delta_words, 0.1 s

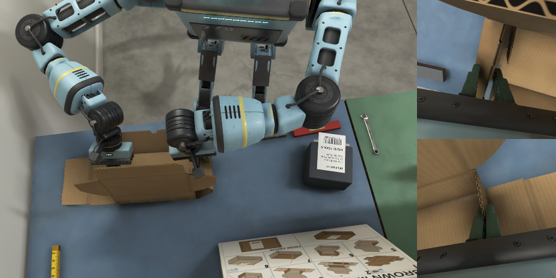R -294 1060 318, 0 78 -62, -100 0 0, 2. L -47 984 358, 17 99 0, -98 17 -6, 25. Base. Camera 1098, -2 92 39, 100 3 0

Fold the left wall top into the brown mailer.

R right 1 down 13 away 1 tipaway 1 ccw 1 close 2 L left 1 up 2 tipaway 0 close 1 B500500500
